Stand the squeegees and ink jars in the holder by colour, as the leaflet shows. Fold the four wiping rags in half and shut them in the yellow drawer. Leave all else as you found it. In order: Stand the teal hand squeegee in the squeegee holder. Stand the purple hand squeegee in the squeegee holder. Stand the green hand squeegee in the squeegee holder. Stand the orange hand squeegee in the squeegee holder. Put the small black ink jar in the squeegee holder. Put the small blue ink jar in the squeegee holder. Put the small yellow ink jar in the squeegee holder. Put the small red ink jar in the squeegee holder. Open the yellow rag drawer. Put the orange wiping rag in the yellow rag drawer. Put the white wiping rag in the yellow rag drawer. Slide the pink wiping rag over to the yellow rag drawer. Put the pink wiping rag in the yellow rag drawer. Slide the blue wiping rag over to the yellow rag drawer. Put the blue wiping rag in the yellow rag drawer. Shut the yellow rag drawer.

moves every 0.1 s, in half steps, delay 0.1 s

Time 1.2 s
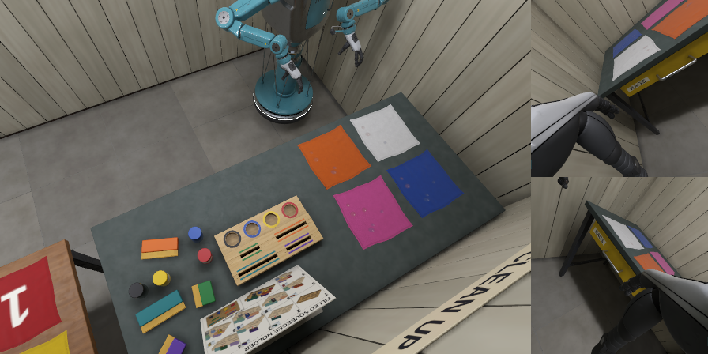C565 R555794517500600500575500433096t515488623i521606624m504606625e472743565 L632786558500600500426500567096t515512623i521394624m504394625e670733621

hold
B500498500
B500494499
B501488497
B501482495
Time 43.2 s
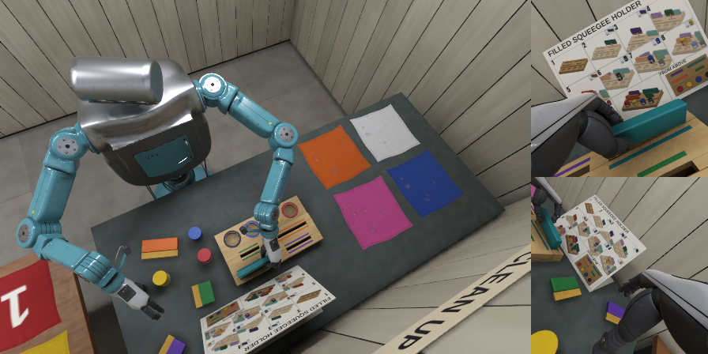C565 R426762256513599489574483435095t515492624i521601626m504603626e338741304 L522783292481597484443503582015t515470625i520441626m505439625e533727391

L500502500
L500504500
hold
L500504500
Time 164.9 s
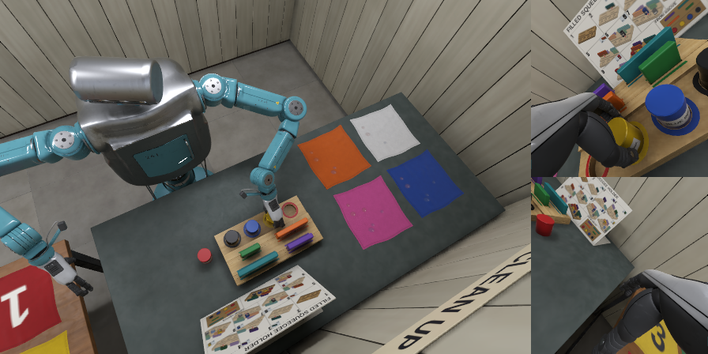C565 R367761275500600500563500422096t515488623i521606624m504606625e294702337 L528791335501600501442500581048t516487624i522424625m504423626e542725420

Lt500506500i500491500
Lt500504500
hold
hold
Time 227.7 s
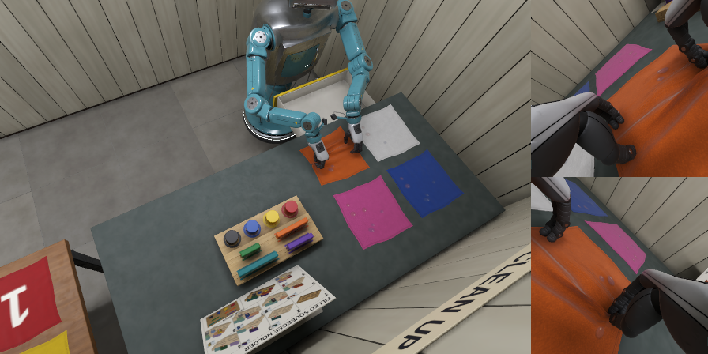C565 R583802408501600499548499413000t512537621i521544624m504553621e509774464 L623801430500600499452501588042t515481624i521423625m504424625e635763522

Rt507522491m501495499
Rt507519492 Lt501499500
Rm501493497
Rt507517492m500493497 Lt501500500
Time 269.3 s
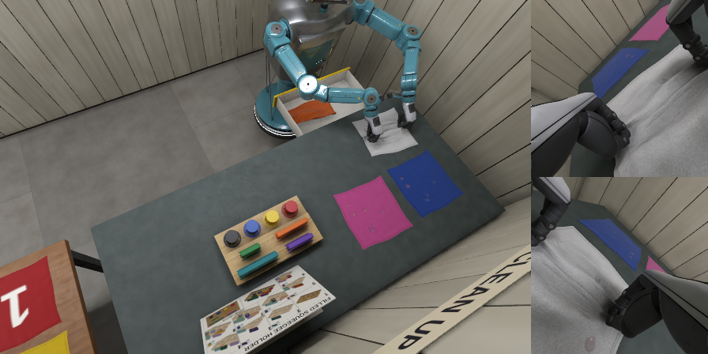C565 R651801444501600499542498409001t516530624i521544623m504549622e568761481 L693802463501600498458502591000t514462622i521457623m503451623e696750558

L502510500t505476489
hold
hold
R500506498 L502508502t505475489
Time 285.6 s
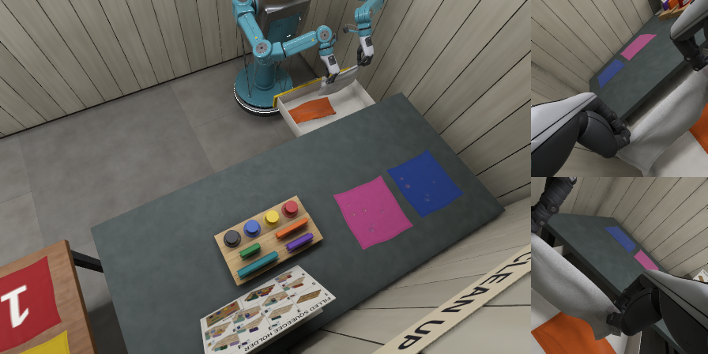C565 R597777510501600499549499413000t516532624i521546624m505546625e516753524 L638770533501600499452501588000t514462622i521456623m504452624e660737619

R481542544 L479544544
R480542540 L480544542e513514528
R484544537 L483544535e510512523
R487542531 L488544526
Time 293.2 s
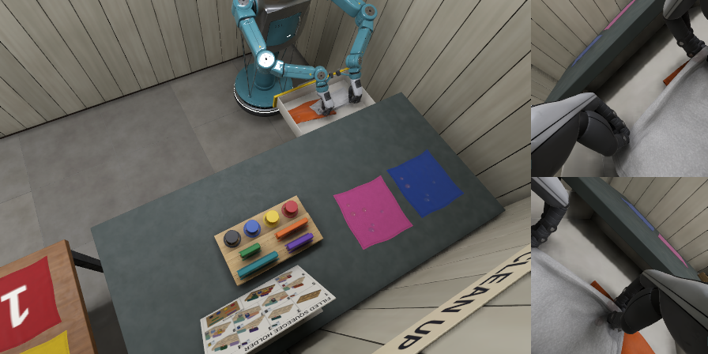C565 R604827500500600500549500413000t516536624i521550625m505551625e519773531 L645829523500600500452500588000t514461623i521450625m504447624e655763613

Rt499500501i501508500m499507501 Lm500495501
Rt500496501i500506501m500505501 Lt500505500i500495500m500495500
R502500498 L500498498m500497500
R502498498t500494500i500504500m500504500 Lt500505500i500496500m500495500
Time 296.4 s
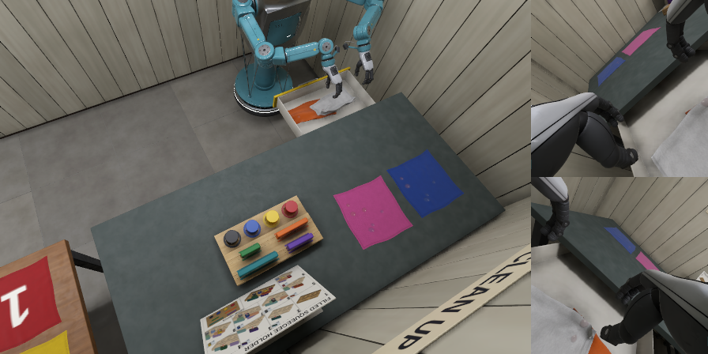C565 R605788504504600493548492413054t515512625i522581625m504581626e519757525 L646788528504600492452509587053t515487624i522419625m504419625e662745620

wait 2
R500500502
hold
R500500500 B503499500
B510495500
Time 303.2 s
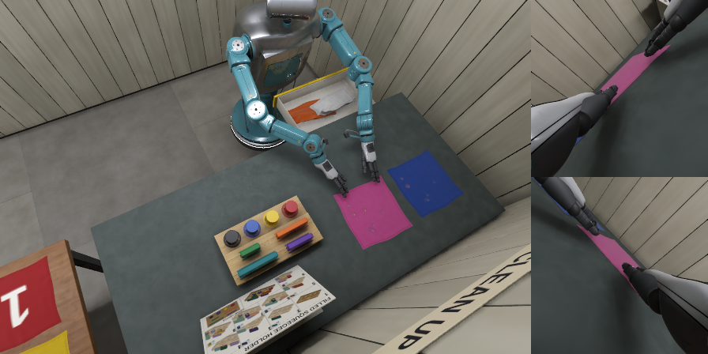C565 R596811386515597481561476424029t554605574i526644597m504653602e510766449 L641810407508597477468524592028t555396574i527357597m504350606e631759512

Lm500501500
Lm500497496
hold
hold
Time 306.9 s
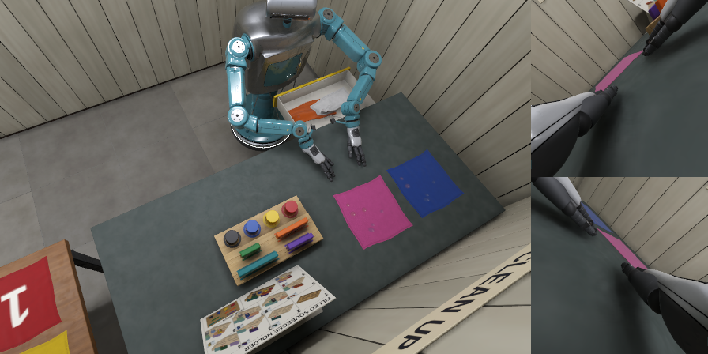C565 R584814407515597481560475424029t555604574i526644597m504652604e490776448 L628815430508597476468525591030t555396574i527356597m504346601e648765529

R484498529m500500498 L483500531
R482498529m501500497 L483500531m500502503
R482500529m501502496 L483500531m501504504
R484500529m500504493 L483500531
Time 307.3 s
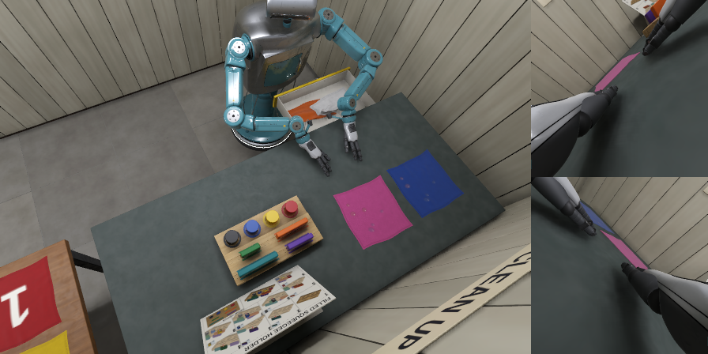C565 R580813414515597481560475424029t555604574i526644597m504652603e485777448 L624814436508597476468525591030t555396574i527356597m504346601e650766533

R484498527m500502498 L483500531m501503503
R484500529m500499502 L481500532m500503503
R484502529m500498503 L481500532
R482504529 L483498531
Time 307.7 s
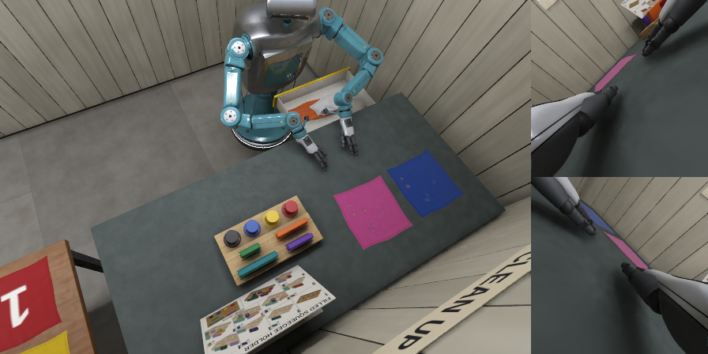C565 R577813420515597481560476424030t555604574i526644597m505654601e481778449 L620814443508597476468525591029t555396574i527356597m505347603e652767536

R482504529 L483500531
R482504529 L482500529m500502502
R482504529 L482500529
R483506531 L483502531
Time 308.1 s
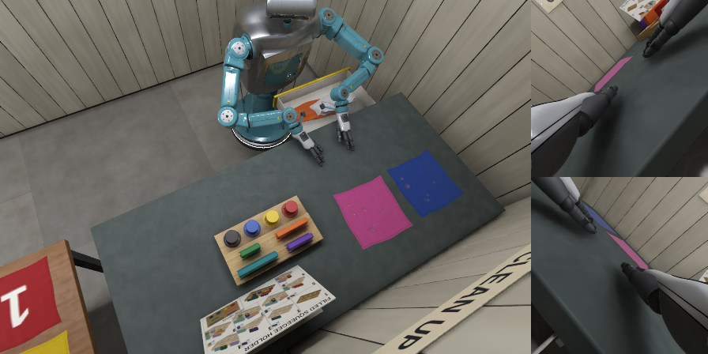C565 R573814426515597481560475424030t555604574i526644597m505653601e477780450 L617814450508597476468525591029t555396574i527356597m504348604e653768539

R483506531500498502500m500499502 L481502532
R482504529m500499502 L481504532m500501501
R484502529 L483504533
R484500529 L483506533
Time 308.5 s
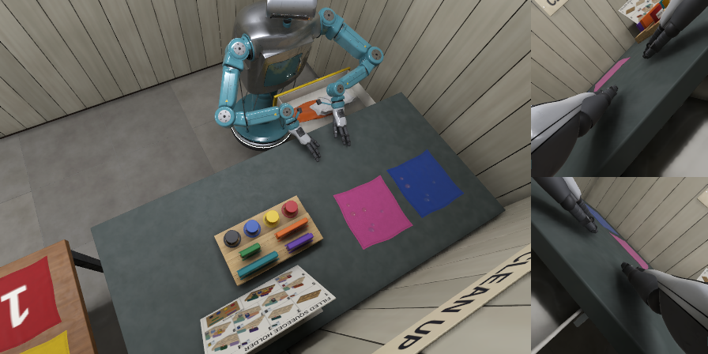C565 R569815433515597481561475425031t555604574i526644596m504655600e474782451 L613814456508597476468525591029t555396574i527356597m504348603e654770541

R484498529 L483504531
R482500529 L481502532
R484500529 L481498532
R486498527m500498502 L482498529
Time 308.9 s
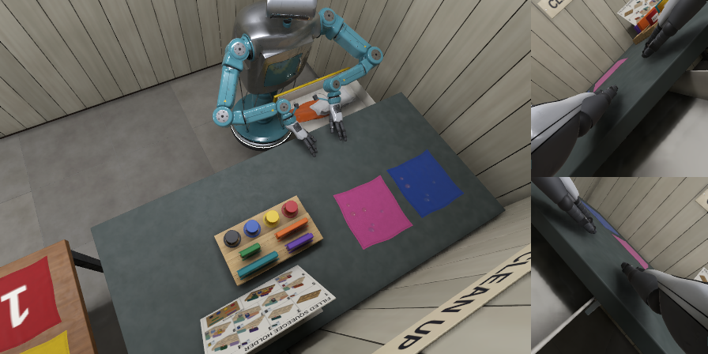C565 R565814439515597481561476425031t555604574i526644596m504655601e472783452 L609814463508597476468525591030t555396574i527356597m504347602e655771544

R488498524 L486500525
R489500520m500498502 L489502520m500502503
R492500513m500498502 L492502515
R495500507 L495502509m500501502
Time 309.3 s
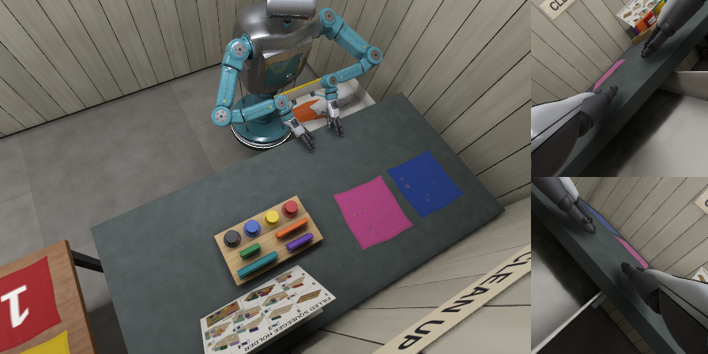C565 R563814444515597481561476425030t555604574i526644596m504654602e470784453 L606814468508597476468525591030t555396574i527356597m504347603e655773545

hold
Lm501501501
Lm501500500
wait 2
R503496495 L503494493
R508488487 L508488485
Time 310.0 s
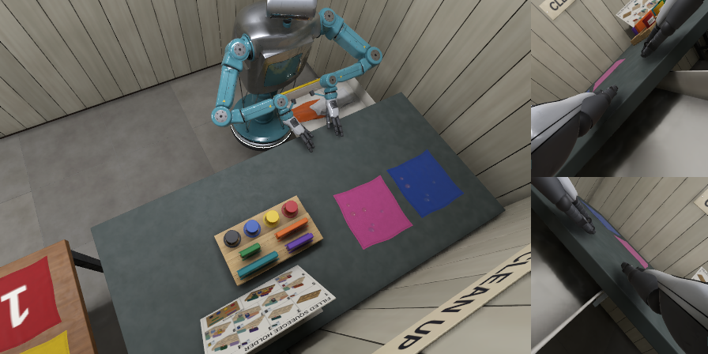C565 R563814444515597481561476425030t555604574i526644596m504653602e470784454 L606814469508597477468525592030t555396574i527356597m505346601e655773545

R516480473 L516480471502502500500m500502501
R522476460m500501499 L523476458m499501500
R530476446 L531476442
R536480437 L536482433500500502500e498476478
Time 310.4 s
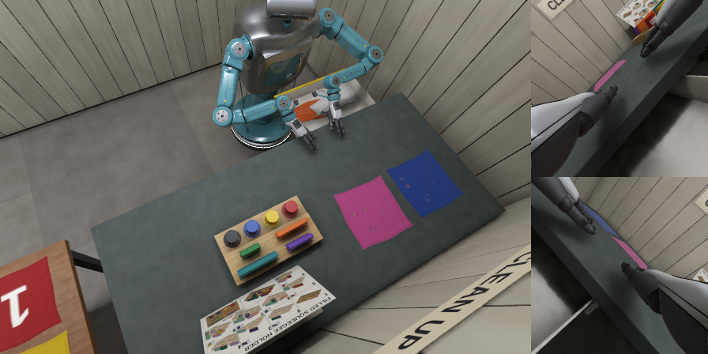C565 R566810439515597481561476425029t555604574i526644596m504652603e472782452 L609810463508597478469524592029t555396574i527356597m505348603e655770543

R539488431500500498500m500501499e530480485 L539488427m500499500e494478475
R541492428 L540494424e490486473
R543494426 L542496422e485490470
R543496428 L542496422e483490468
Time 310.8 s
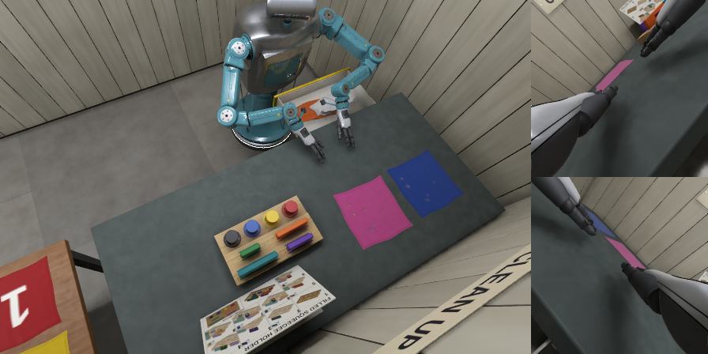C565 R574807425515597481561476425030t555604574i526644596m504653602e479778449 L617808448507597478469523592030t555396574i527356597m504346602e653766538

R543498428 L542498422e480490465
R543496426 L542498422m500500499
R543498426 L542498424
R543498428 L540496424m500500499
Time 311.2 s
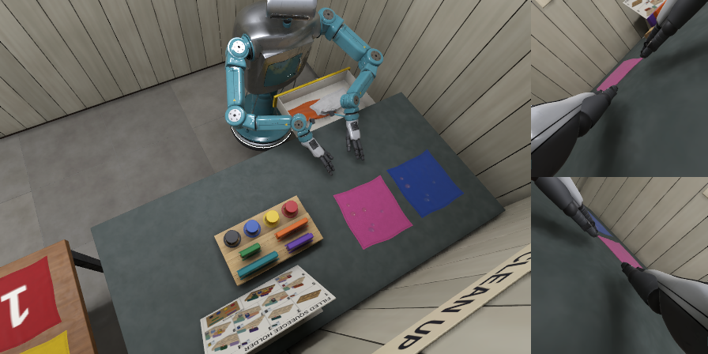C565 R583807409515597482561476425030t555604574i526644596m504654602e489775447 L626807432507597479469523592030t555396574i527356597m504347602e649764530

R541498428 L540498424
R540500433 L539502427
R535506440 L536506433
R530510448 L531508442
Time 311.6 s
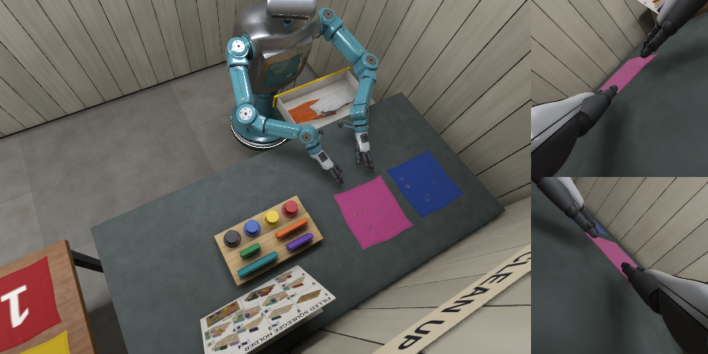C565 R592806394515597482561476425030t555604574i526644596m504654602e502771447 L635807416507597479469522592030t555396574i527356597m504347601e640762520

R522516460 L523516456
R516520473 L515520469
R510520484 L509522480m500500501
R505516491 L506518489
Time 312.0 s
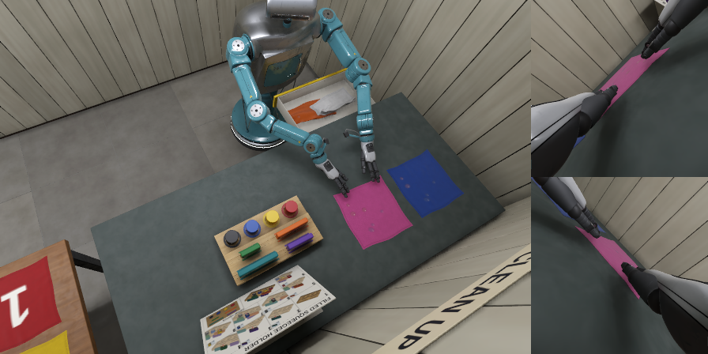C565 R597809385515597481561476425030t555604574i526644596m504654602e513768450 L640810406507597478469523592030t555396574i527356597m504347601e629761511

R501514496 L503516495
R502510498 L500512498
R500508500 L500508500
L500504500
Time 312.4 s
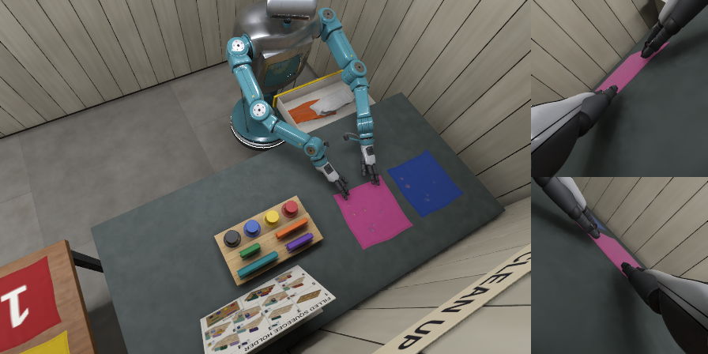C565 R598812383515597481561476425030t555604574i526644596m504654602e515768451 L641813404507597478469523592030t555396574i527356597m504347602e625762509

hold
hold
L500502500
R500504500 L500504500m500501500
R500506500 L498506502
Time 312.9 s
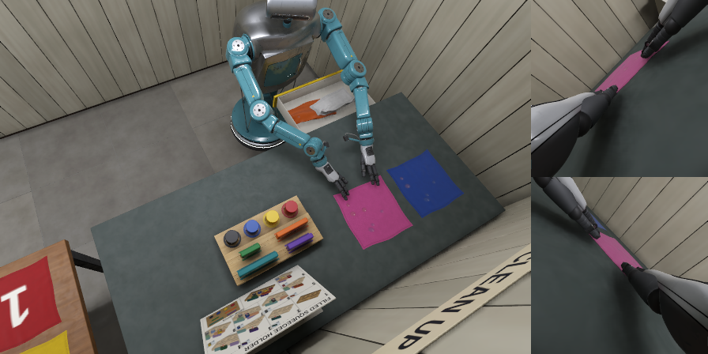C565 R598813384515597481561476425030t555604574i526644596m504654602e515768451 L641813404508597478469524592030t555396574i527356597m504346602e625763509

R500508502 L498508502m500501500
R500508502 L500510502
R498508502
R498508502 L500506502m500503504
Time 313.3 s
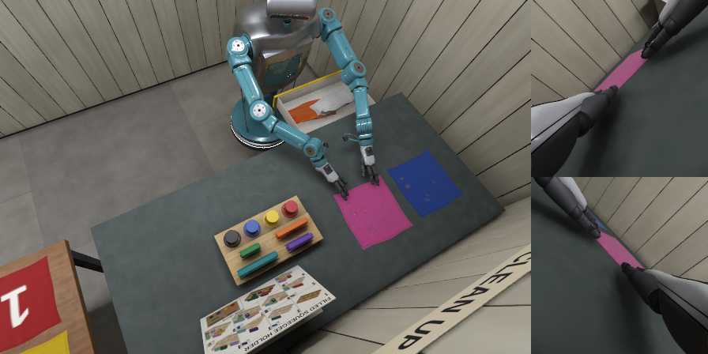C565 R598814384515597481561475425031t555604574i526644596m504654601e515769451 L641814404508597477469524592031t555396574i527356596m504345599e625763509

R498508500m500498502 L500508502
Li500501501m500504505
R500506500m501497504 L498508502m500504505
R500508500m501496505 Li500501502m500505506
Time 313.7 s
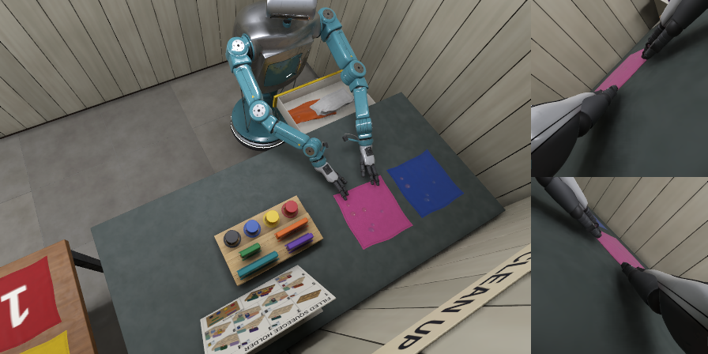C565 R597815384516597480561475425031t555604574i526644596m504656599e514770451 L641815404508597477469525592031t555396574i527356596m504345599e625764510

Ri501498502 L501510504
R498508500m501495506 Li500502502m501506507
hold
Rm501494507 Lm501506508
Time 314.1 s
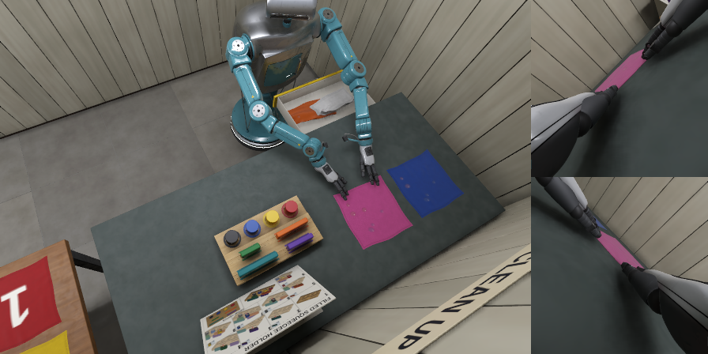C565 R597815384516597480561474425031t555604574i527644596m504656599e514770452 L641815404508597476469525592031t555396574i527356596m504345599e625764510

Ri500498503 L501510504504500501500i500502502m501507508
Rm501493507
R500508500504500501500m501493508 Lm501507508
Rm501493508 Lm501508508
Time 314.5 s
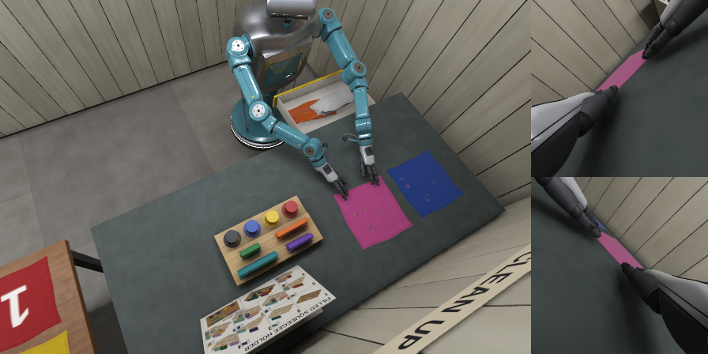C565 R597815384516597480561474425031t555604574i527644597m504655600e514770451 L641815404508597475469526592031t555396574i527356596m504345600e625764510

Ri500498502m501493508
R498510500 Lm501509509
R496510503m501493507 L497510505i500502502
R495510505m501492508 L495510507
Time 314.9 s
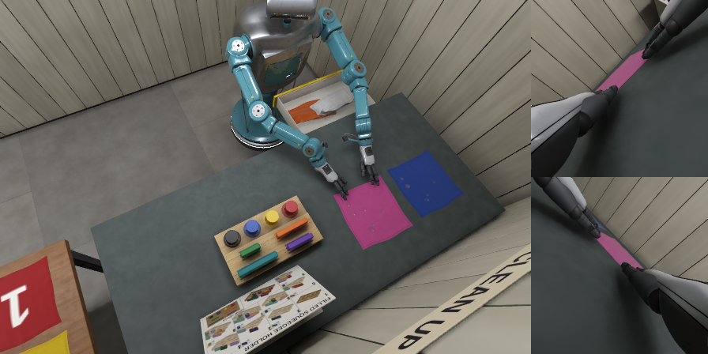C565 R598815384517596480561474425030t555604574i527643597m504654601e514770451 L641815404508597475469526592031t555396574i527356596m504345600e625764510

R495510507 L496510511m501509510
R494510511 L494510513m501510510
R492508513m500492508 L492508515i500502503
R490508514 L492508515m500511511
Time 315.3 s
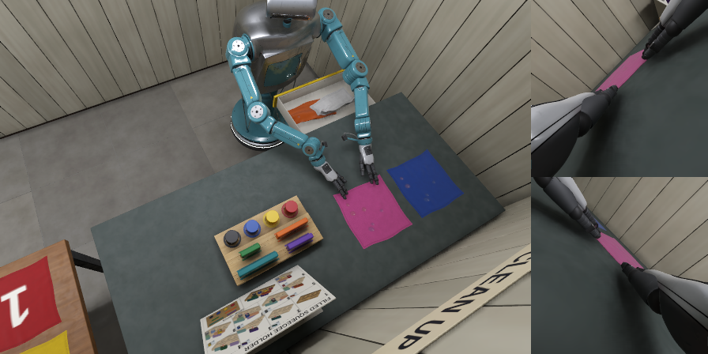C565 R597815385517596480561474425030t555604574i527643597m505654601e512771451 L640815406508597476469526592030t555396574i527357597m504345600e628765511

R490508514 L492508515
R490508514i500499501 L492508515
R492508511m500492509 L494508515i500501501m501510511
R493508509 L496510513
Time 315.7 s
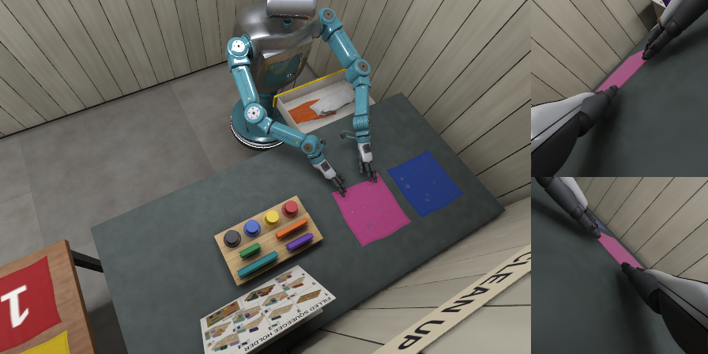C565 R595815388517597480561474425030t555604574i527643598m504654601e509773450 L638814408508597476469526592029t555396574i527357598m504346601e631765514

Ri500499500 L497510509
Rm500491509
Lm501511510
Li499500500
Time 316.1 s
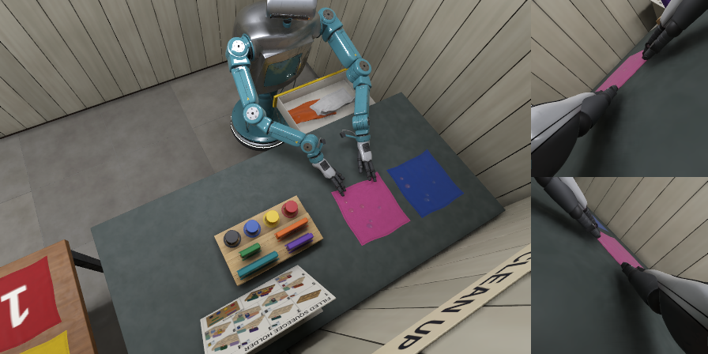C565 R595814389517597480561474425029t555604574i527642597m504654601e508773450 L638814409508597476469525592030t555396574i527357598m504346602e633766515

R496508503i500500501 L499510504i500500499
R495508507 L497510509
R493510509i500501500 L494510513i500499499m500510510
R492510511 L492510515
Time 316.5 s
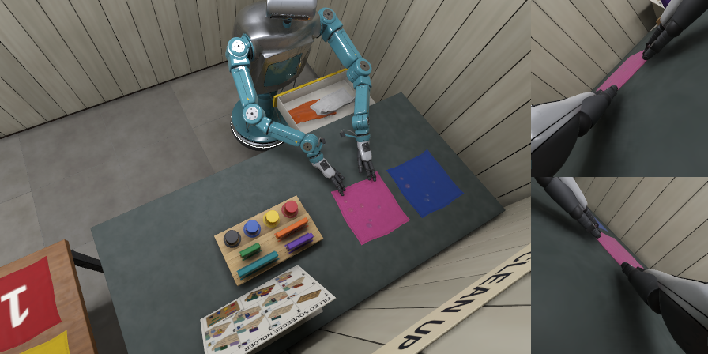C565 R595814389517597480561474425030t555604574i527643597m504653602e507774450 L638814410508597476469526592029t555396574i527358597m505347602e633766516

R490508516m501491509 L491510518
R487506518 L489508520m501510511
R487506520 L488506524
R487508522 L488506524
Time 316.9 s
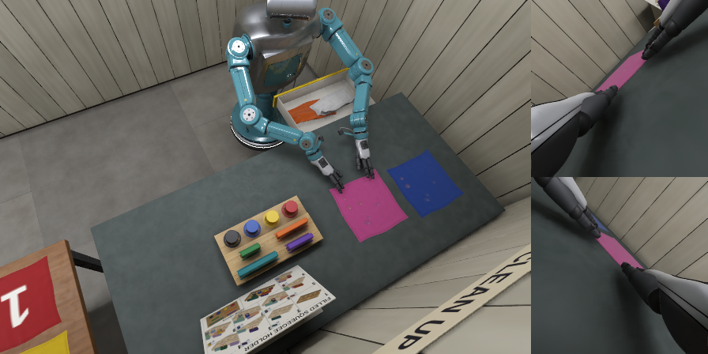C565 R593814392517597480561474425030t555604574i527643597m504653602e504775450 L636814413508597476469525592030t555396574i526356597m504346602e636767518

R487506522 L488508524
R487506522 L488508524
R487506522 L486506525m501510509
R487506522 L488506524
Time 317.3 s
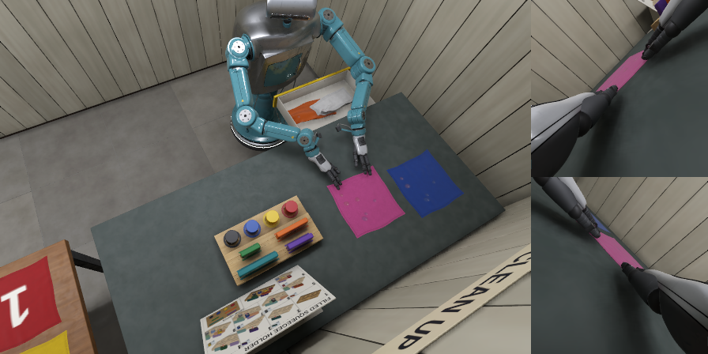C565 R591814397517597480561474425029t555604574i527643597m504653603e500777449 L633814418508597476469525592030t555396574i526356597m504347603e640768522

R485506521m501493507 L488506524
R487506520 L488508524m500508508
R487506522 L486506525m500508507
R487506522 L486506525m500507507
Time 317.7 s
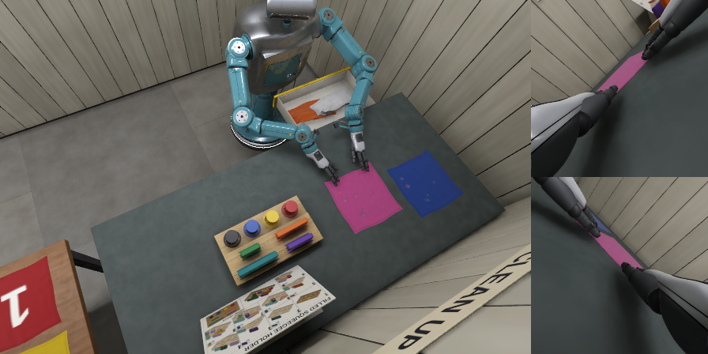C565 R588814401517597480561474425029t555604574i527643597m505652603e496779450 L631813422508597476469525592029t555396574i526356597m504348604e643769525

R487506522m500494506 L488506524
R487504522 L487506522m501506506
R487504522 L487506522m501506506
R487506522m500495506 L488506524
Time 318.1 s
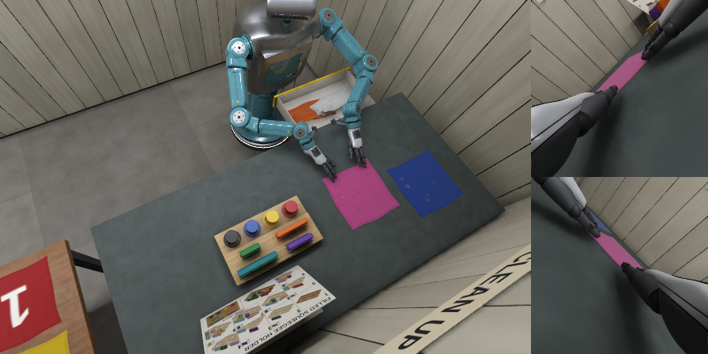C565 R586814406517597480561474425029t555604574i527643597m505652603e492780450 L628813427508597476469525592029t555396574i526356597m504348604e645770528

R487506522m500495505 L488504524m501505505
R487504520 L487504522
R487504520m500495505 L487504522
R487504522 L485504523m500504504
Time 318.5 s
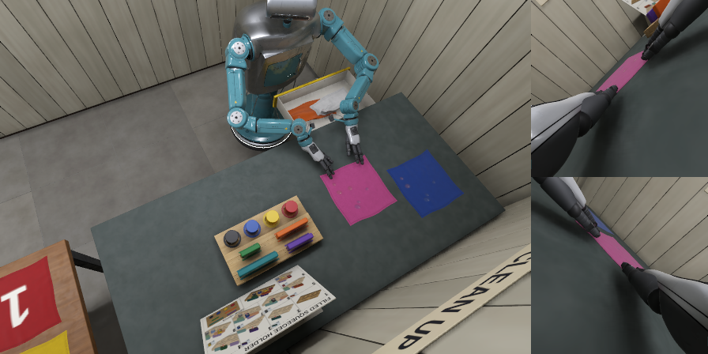C565 R583814410516597481561475425029t555604574i527643597m504652603e489782450 L626813431508597477469525592029t555396574i526356597m505348604e647771531

R487504522 L487504522
R489504518 L489504520
R490504516m501496504 L491506518m500503503
R494504511 L492506513
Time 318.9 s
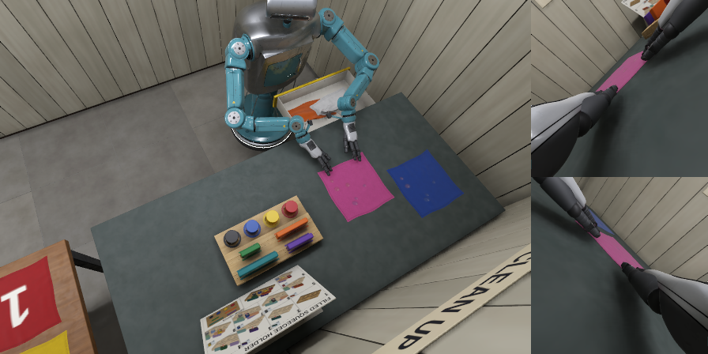C565 R581814414516597481561475425029t555604574i527643597m504652603e486783451 L624813435508597477469525592029t555396574i526356597m505348604e648772533

R495506509 L494504511m500503503
L497504507
Rm501496505
Lm500503504
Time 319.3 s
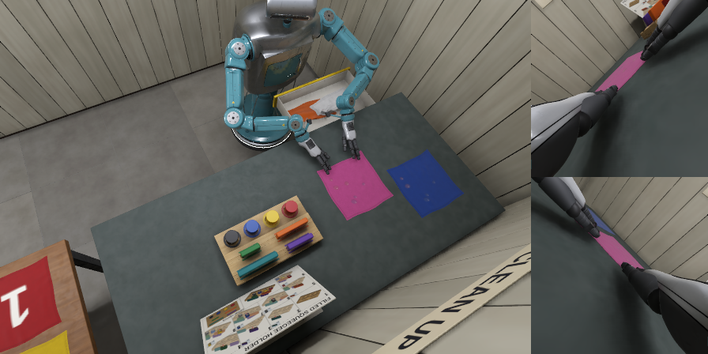C565 R580814415516597481561475425030t555604574i527643597m504653602e485783451 L622814437508597477469524592030t555396574i526356597m504347602e649773534

hold
hold
R498506500m501496504 L500506500
R498508502 L500508502m501503503
R497508505 L499508506
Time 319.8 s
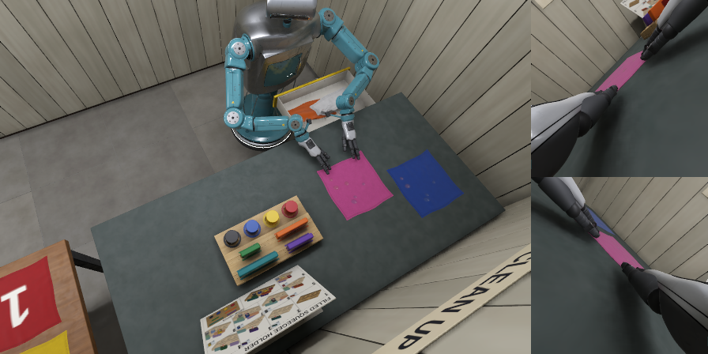C565 R580814416516597481561475425030t555604574i527643597m505654602e485783451 L622814437508597477469525592030t555396574i526356597m504346602e649773534

R495506509m500495505 L495508509m501504504
R492506513 L494506513
R490506516 L490506516m500506506
R489506518 L489506520
